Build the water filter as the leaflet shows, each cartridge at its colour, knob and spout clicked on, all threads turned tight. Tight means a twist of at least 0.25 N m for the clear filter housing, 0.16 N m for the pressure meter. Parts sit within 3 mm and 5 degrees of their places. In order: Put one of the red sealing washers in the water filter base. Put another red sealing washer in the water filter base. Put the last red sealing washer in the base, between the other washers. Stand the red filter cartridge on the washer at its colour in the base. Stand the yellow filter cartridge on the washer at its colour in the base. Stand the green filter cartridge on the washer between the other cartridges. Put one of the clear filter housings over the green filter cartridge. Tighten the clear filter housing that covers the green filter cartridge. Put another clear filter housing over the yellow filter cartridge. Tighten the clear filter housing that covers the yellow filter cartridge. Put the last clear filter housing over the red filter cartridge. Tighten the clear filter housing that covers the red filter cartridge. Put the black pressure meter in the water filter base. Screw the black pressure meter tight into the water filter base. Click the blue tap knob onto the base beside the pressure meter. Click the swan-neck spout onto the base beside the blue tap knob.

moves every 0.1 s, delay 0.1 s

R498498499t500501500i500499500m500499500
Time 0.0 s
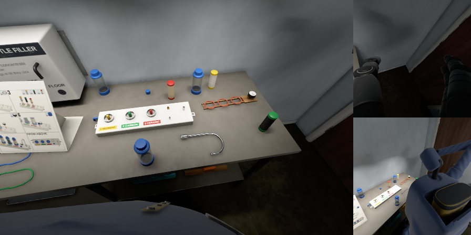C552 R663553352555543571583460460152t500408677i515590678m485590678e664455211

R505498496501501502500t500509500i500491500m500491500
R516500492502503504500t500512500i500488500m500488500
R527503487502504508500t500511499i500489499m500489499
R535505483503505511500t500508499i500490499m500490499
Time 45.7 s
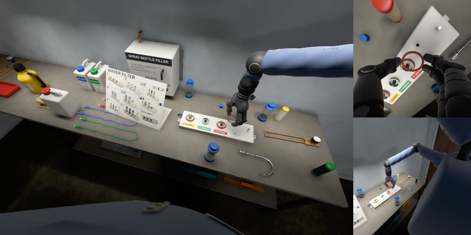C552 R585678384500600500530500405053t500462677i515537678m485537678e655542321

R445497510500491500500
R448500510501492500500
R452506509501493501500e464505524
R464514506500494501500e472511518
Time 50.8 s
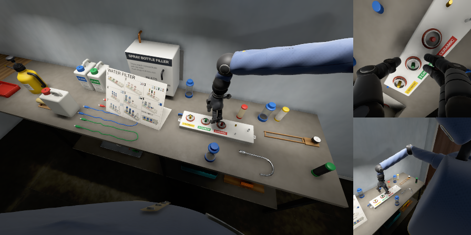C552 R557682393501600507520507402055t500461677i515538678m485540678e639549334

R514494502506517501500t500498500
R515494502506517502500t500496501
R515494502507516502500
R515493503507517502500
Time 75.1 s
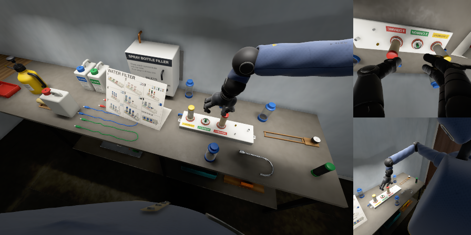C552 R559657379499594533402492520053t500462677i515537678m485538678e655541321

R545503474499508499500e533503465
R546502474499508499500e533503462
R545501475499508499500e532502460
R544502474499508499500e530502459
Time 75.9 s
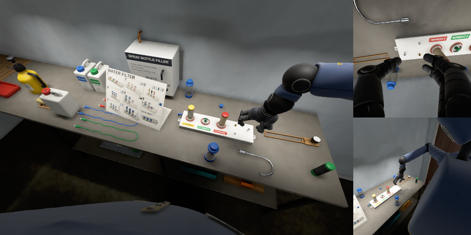C552 R600659358508595530410494542053t500461677i515537678m485538678e682541287

R545502474499508499500e522502452
R545502474499508499500
R544501475499508499500
R544501475499508499500
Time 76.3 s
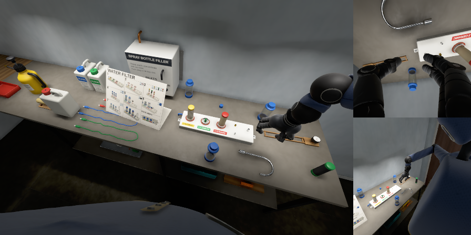C552 R618660348512595528414496552053t500461677i515537678m485538678e691542266

R545502475500508498500e514505449
R545502475500508498500e512505450
R545501474499508499500e510506448
R545501474499508499500e508505450
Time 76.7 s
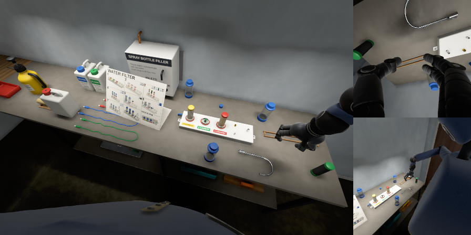C552 R641662336517595525422497563053t500461677i515537678m485538678e697545245

R544501475500508498500e505505451
R544501475500508498500
R545502475499507499500
R546501475499507499500
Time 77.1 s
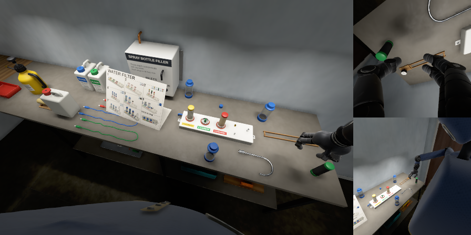C552 R661663325521595522430499571053t500461677i515537678m485538678e700547223

R545501474500508498500
R542502475500508498500
R534508480500506499500
R523513486500504499500
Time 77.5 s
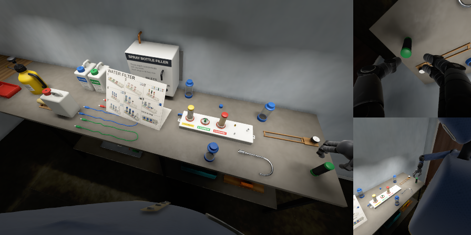C552 R681665314524595519438500579053t500461677i515537678m485538678e699550204

R512509493
R503501498501501499500
hold
hold
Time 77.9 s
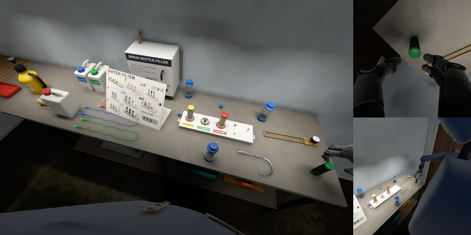C552 R686668312526595519441500581053t500461677i515537678m485538678e698551199

hold
hold
hold
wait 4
R497509501
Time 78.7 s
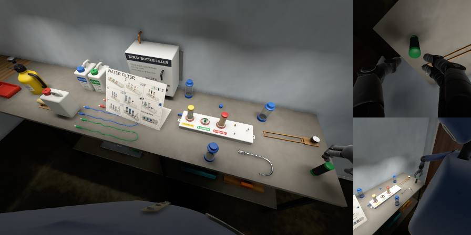C552 R686668312526595519441500581053t500461677i515537678m485538678e698551199

R496519502
R497524502
R498523501
R499517500
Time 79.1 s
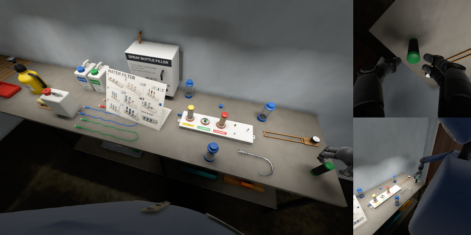C552 R685676313526595519441500581053t500461677i515537678m485538678e699552203

R498512499
R498505499e501498502
hold
hold
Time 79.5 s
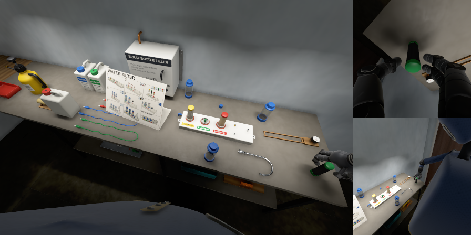C552 R685682312526595519441500581053t500461677i515537678m485538678e699553205

Rt500505500i500496500m500496500
Rt500513500i500488500m500488500
Rt500513500i500488500m500488500
Rt500511500i500488500m500488500
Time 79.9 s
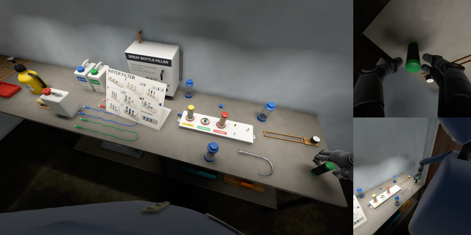C552 R685682313526595519441500581043t500467677i515533678m485533678e699552205

Ri500495500m500495500
Rt500502499i500499500m500499499
R499499499t500505498i500498499m500497499
Rt500508497i500495498m500494498
Rt500509497i500494498m500493498
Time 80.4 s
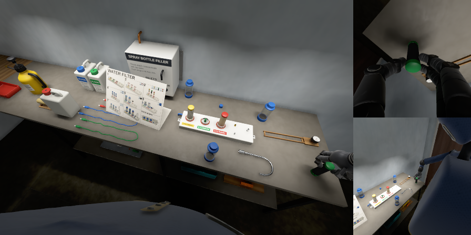C552 R685682313526595519441500581029t500474677i515525678m485527678e699552205

Rt500509497i500494498m500492498
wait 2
R494485500500499500500
R487473501499497500500
R471475502499494500500
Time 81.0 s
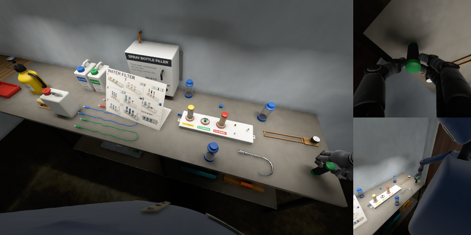C552 R684680313526595519440500580028t500475677i515525678m485526678e699552204

R455484503498491501500
R448489503498490501500
R447492504498489501500
R447493504498489501500e502495529
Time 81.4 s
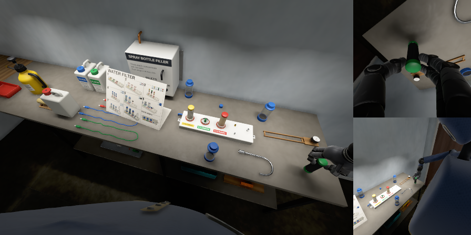C552 R668672314522595521431501572028t500475677i515525678m485526678e699551209

R447492504498489501500e502495532
R447491504499489501500e500495532
R447492504499489501500
R448492506499489501500
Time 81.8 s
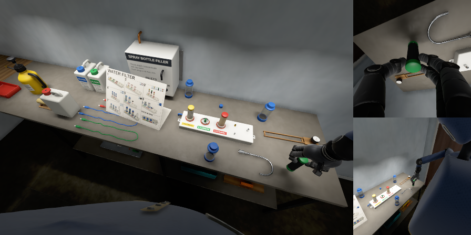C552 R645669316518596522420501560028t500475677i515525678m485526678e700549224

R448493508499489501500
R448493512499489501500e493495547
R449493514499488501500e490494551
R450493518500488501500e487494550
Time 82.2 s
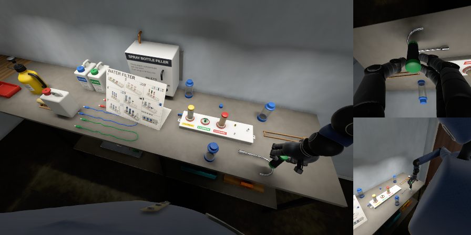C552 R622668319513596523411501545028t500475677i515525678m485526678e697548246

R452494520500488501500
R454492524500488501500
R455494526500488501500
R456494530500488501500e480498543
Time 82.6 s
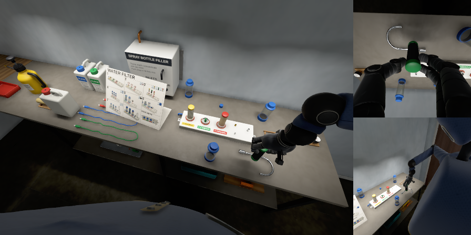C552 R602664328508596525404500528028t500475677i515525678m485526678e689544271

R459494533500488501500e479497541
R461495535501488501500e480497535
R463495537502488501500
R467495539501488500500
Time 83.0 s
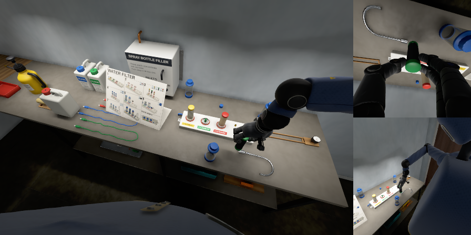C552 R586663341503597526401500513028t500475677i515525678m485526678e679543292

R468495541501489500500
R469497542502489501500e482503524
R469496542502489501500e483502521
R470495542502489500500e481501522
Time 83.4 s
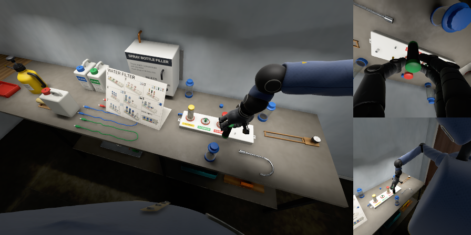C552 R570661361497596527400499493028t500475677i515525678m485526678e669543307

R470496542503489500500e480502522
R470496542503489500500
R471498540503490500500
R477503532502492501500
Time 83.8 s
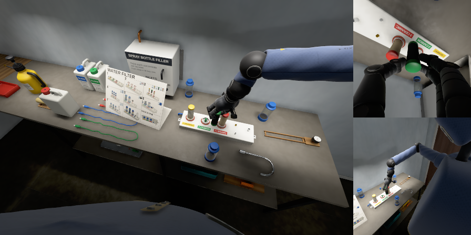C552 R557660380493595529403500476028t500475677i515525678m485526678e658542318

R484509521502495501500
R493508510502497500500
hold
R499498499
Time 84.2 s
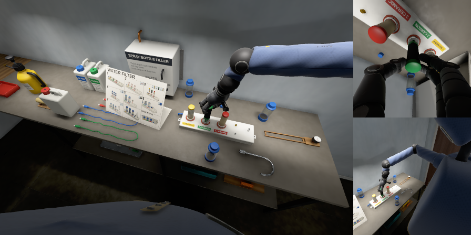C552 R550663390490595530405500467028t500475677i515525678m485526678e652545323

hold
hold
hold
hold
R499499499
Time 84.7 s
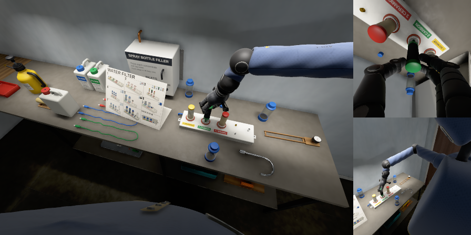C552 R550663390490595530405500467028t500475677i515525678m485526678e653545323

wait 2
R498503499499500500500
R498509500498500501500
R499512500
R499513500499500500500
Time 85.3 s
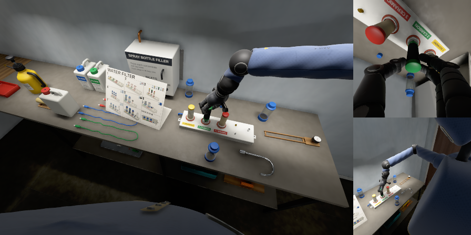C552 R550665390489595529405499467028t500475677i515525678m485526678e652547324

R499514499
R499514499
R499509499
hold
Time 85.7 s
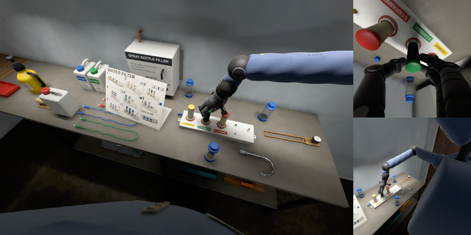C552 R550672390489595528405499467028t500475677i515525678m485526678e652552324

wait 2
Rt500504499i500496499m500496499
Rt500501500i500499500m500499500
Rt500499500i500501500m500501500
Rt500498500i500503500m500503500
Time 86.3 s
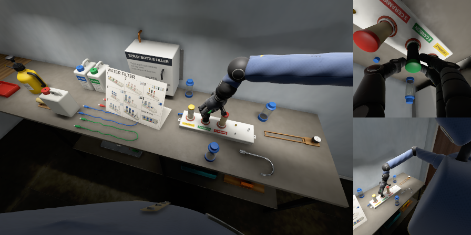C552 R550672390489595528405499467028t500475677i515525678m485526678e652552324

Rt500496500i500504500m500504500
Rt500492500i500508500m500507500
Rt500492500
Ri500504500
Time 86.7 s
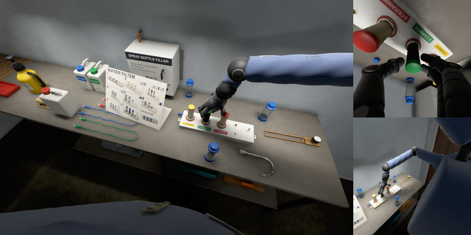C552 R550673390489595528405498467041t500468677i515532678m485532678e652552324

hold
hold
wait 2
R499484498500499499500e501488500
R499471496500496498500t500498500i500503500m500502500
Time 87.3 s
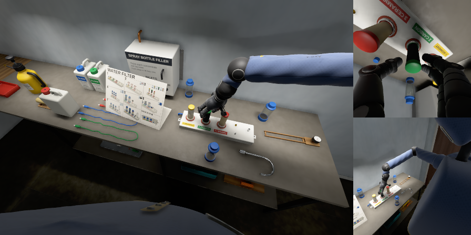C552 R550672390489595528406499467047t500464677i515534678m485534679e652552324

R498469492500491496500
R498477487500486494500
R498483487501483494500
R498490486500482494500
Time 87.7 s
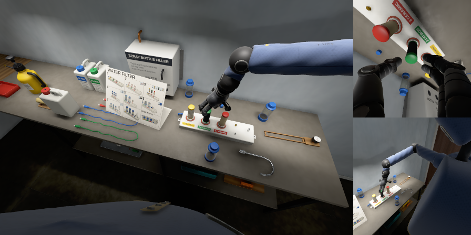C552 R550661387490596527411504455051t500463677i515536678m485536679e652543324

R499493486500483493500e499488500
R498495486501483493500e496488502
R498496487501483494500e497491501
R498497486500483494500
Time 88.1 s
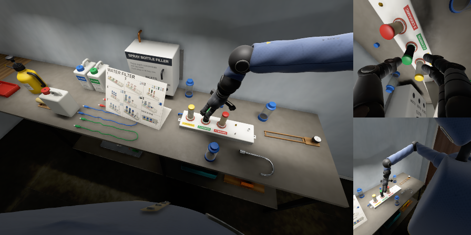C552 R550658381493596526429513431051t500462677i515537678m485536679e651537324

R499498486500483494500
R499498486501483494500
R498498486501483494500
R498498486501483494500
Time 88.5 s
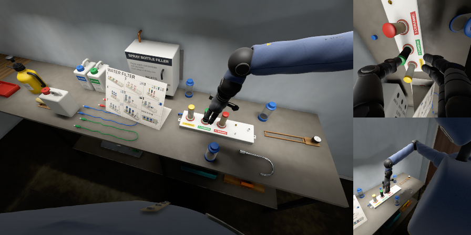C552 R550658375494596526451520415051t500462677i515537678m485536679e650534324

R498498485501483494500
R498498486501483494500e500492499
R498498486500482494500
R499498486500482495500
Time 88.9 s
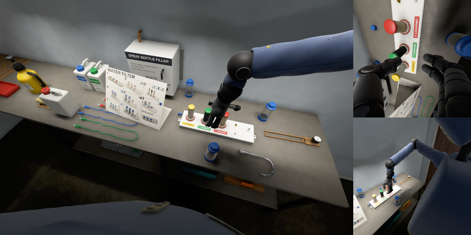C552 R550657369496596526477525406051t500462677i515537678m485536679e649531325

R499498486500483495500
R499498485500483495500
R498498486499482495500
R498498486499482495500
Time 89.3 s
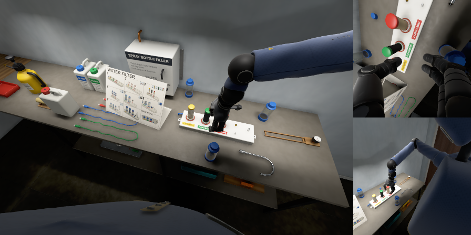C552 R550656363496597526501526403051t500462677i515537678m485536679e649529324

R498498486498483495500
R498498486498483495500e501494499
R498497486498483496500e501493498
R499497486498482496500
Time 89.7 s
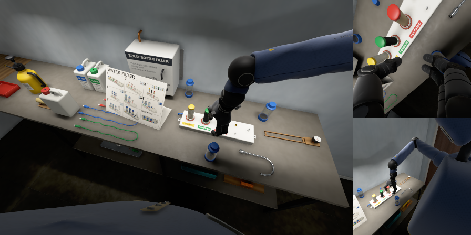C552 R549656357497597522532522408051t500462677i515537678m485536679e649527324

R499498486497482496500
R499498486496483496500
R498498487496483496500
R498498487496483497500
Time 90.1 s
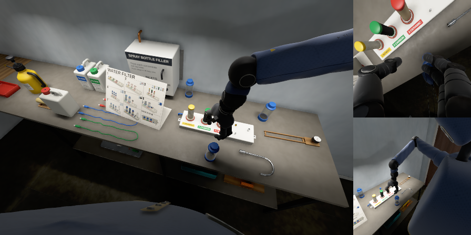C552 R550656351497599517557515419051t500462677i515537678m485536679e648524324

R498498487496483497500e500496499
R499498487496482497500e499494499
R498497487496482497500
R498497487496483498500
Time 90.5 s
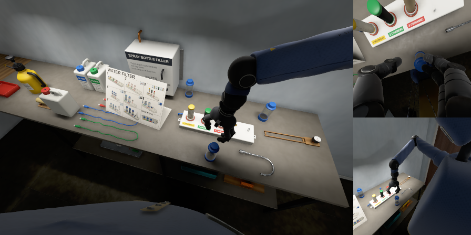C552 R550655345498599510577508437051t500462677i515537678m485536679e647522325

R498498486496483498500
R499499486496482498500
R498499486496482498500
R498500487496483498500
